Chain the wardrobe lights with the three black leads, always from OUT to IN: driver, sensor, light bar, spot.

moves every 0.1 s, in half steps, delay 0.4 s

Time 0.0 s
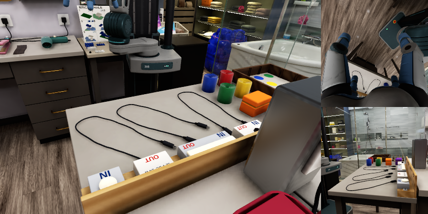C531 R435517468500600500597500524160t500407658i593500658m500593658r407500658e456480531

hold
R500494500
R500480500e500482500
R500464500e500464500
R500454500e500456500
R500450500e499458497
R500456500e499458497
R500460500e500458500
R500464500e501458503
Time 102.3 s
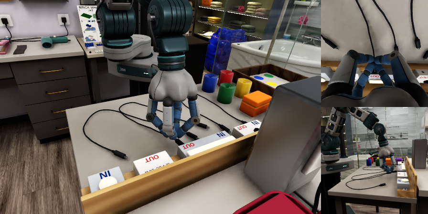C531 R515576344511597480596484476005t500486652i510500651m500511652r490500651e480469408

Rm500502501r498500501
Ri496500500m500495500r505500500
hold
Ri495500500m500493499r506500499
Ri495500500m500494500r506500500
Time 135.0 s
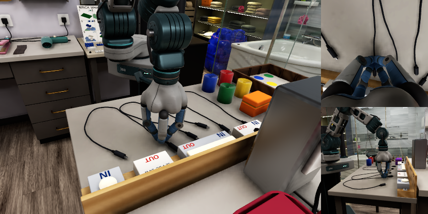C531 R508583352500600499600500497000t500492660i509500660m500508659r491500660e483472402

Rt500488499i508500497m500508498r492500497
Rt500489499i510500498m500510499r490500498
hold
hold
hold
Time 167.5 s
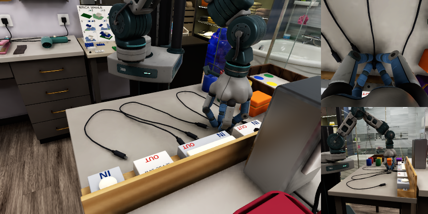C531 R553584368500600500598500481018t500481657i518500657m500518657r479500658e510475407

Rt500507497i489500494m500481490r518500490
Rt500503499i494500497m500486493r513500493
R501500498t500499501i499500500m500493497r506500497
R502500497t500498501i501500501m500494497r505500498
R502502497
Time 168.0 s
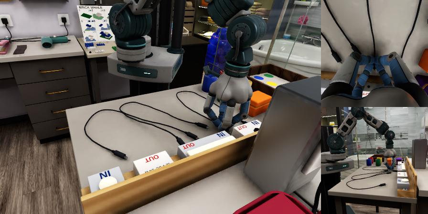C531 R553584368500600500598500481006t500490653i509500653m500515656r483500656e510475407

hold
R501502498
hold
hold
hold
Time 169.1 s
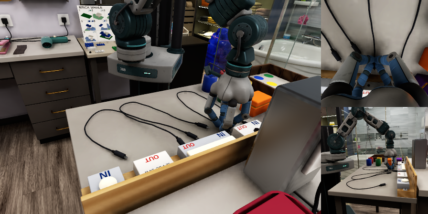C531 R554583368500600500598500481008t500488655i510500654m500515656r483500656e510475406

Rt500490502i511500502m500510501r490500501
Ri509500503m500506501r495500501
Rt500496502i506500502r499500501
Rt500498501
hold
Rr501500500
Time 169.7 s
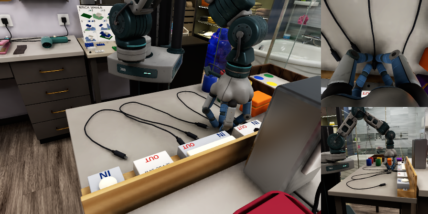C531 R554584368500600500598500481026t500478656i520500655m500524657r475500657e510476406

hold
hold
R499500502
R498500503
hold
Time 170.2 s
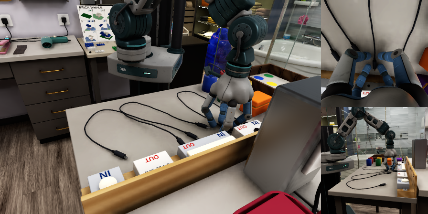C531 R554584368500600500598500481032t500474657i525500657m500526657r473500658e510475406

hold
Rt500506500i495500500m500494500r506500500
Rt500502499i497500499m500496499r504500499
Rt500510495i485500493m500484493r515500493
Rt500518491i473500485m500473485r527500485
Rt500522488i467500479m500467479r533500479
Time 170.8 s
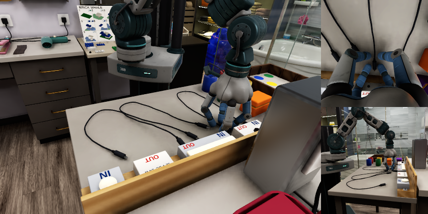C531 R553584368500600500598500481033t500474657i525500657m500526657r474500657e510475407

Rt500513493i480500488m500477486r523500486
Rm500477485r524500485
Rt500510494i485500490m500476484r525500484
Rt500511494i484500489m500475483r526500483
R501502498i483500488m500474482r526500482
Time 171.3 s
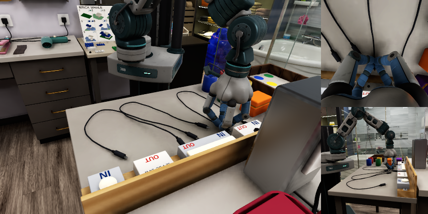C531 R553584368500600500598500481006t500488652i508500650m500514653r485500653e510475407

hold
R502502497t500511493
R503502495
hold
hold
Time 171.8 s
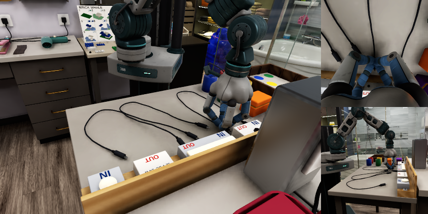C531 R553583368500600500598500481006t500489652i506500649m500514654r486500654e510475406

hold
Rt500516489i477500482m500468475r532500475
Ri476500481m500467474r533500474
Rt500517488i476500480m500466473r534500473
Ri475500479m500465472r535500472
Rt500518488m500465471r535500471
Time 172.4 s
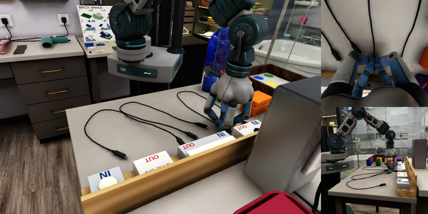C531 R554583368500600500598500481006t500489652i506500649m500514654r486500654e510476406

Rt500518487i474500478m500464470r536500470
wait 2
R500496500
R500488500
R499476502
R499464502
R498448503
R495434502
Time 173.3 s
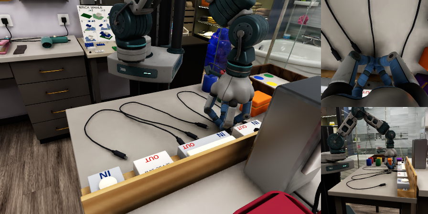C531 R554583367500600500598500481005t500489651i506500649m500514654r486500654e510475406

R471430491
R445438476500504500500
R423462461
R411486454500504500500
R408500451500506500500
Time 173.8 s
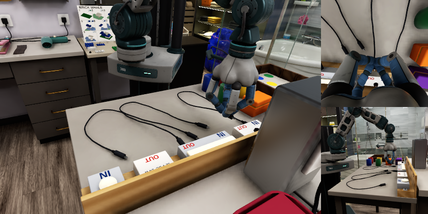C531 R553570368500600499598500481005t500489651i506500649m500514654r486500654e506471410

R407502450498506499500
R407500450498506499500
R407500450500506500500
R407500450499506502500
R408500451497506501500
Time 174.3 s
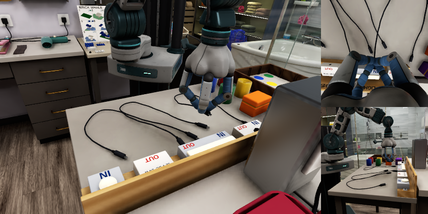C531 R533563358500600499597499477005t500489651i506500649m500514654r486500654e492468410

R412500453498506499500
R421508458498504499500
R441524467
R463536479497502501500
R486540485
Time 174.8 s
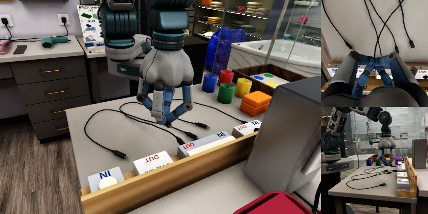C531 R505563343501600498596498472005t500489651i506500649m500514654r486500654e480469406

R501536487
R507526488500500500500
R506516490
R503508495
hold
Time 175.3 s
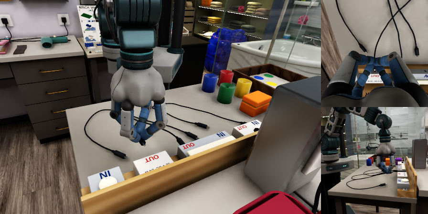C531 R494571336501600497595498470005t500489651i506500649m500514654r486500654e475472400

hold
hold
hold
R503500495505500503500
R505500491512500507500
R506502490516500509500
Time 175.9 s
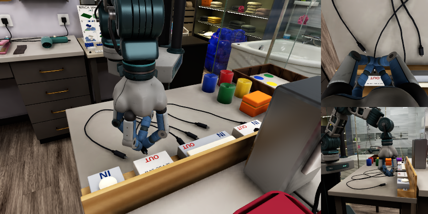C531 R495574334501600497595498470005t500489651i506500649m500514654r486500654e476474397

R506502490516500509500
R508502491512500507500
R508502491507500504500
R506500490503500502500
R503498490
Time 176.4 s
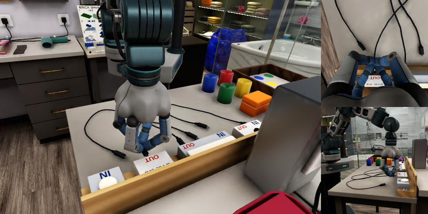C531 R496574333496600506595505470005t500489651i506500649m500514654r486500654e479478393

R505500491
R506500490
R506500490
hold
hold
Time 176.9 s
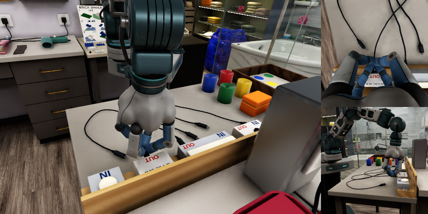C531 R497574331494599512595510470005t500490651i506500649m500514654r486500654e483482387

R502500497
hold
hold
hold
hold
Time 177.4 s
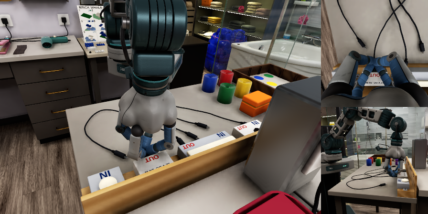C531 R498574330494599512595510470005t500490651i506500649m500513653r486500654e484483387

Rt500513491i480500484m500470477r531500477
Rt500508495i487500491m500477484r524500484
Rt500502498i495500496m500484490r517500490
Rt500497502i503500501m500493496r508500496
Rt500491504i511500505m500501500r499500500
Rt500490505i514500506m500505502r496500502
Rt500497501i506500502m500499499r502500499
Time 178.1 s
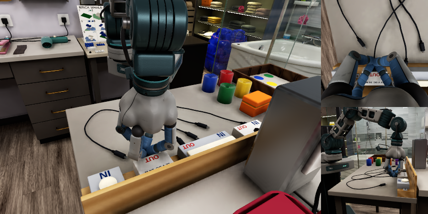C531 R498574329494599511595509470006t500489651i505500649m500514654r486500654e484483387

Rt500513492i483500489m500480488r520500488
Rt500526483i465500474m500466474r534500474
Rt500524484i467500473m500463470r536500470
Rt500516490i478500482m500465472r534500472
Rt500510494i486500490m500471480r528500480
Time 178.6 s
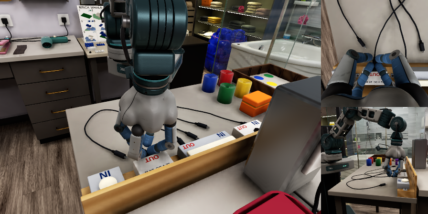C531 R498574329494599511595509470017t500479656i517500654m500516654r485500654e484483387

Rt500504497i493500495m500478486r521500486
Rt500499501i501500500m500486492r513500492
Rt500494503i508500504m500494497r505500497
Rt500489506i516500508m500503502r496500502
Ri514500507m500504502
Rt500504498i495500497m500489494r511500494
Rt500521488i472500481m500472481r528500481
Rt500528480i462500469m500463469r537500469
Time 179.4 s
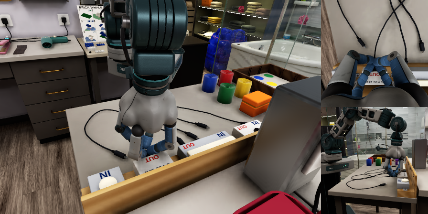C531 R498574329494599511595509470010t500486652i508500649m500515654r486500654e484483387

R501500498t500519487i473500478m500463470r536500470
R502500497t500513492i482500486m500468475r532500475
R504500493t500507496i490500493m500474482r526500482
R506500490t500502499i497500498m500481488r518500488
R508500486t500496502i505500502m500489494r510500494
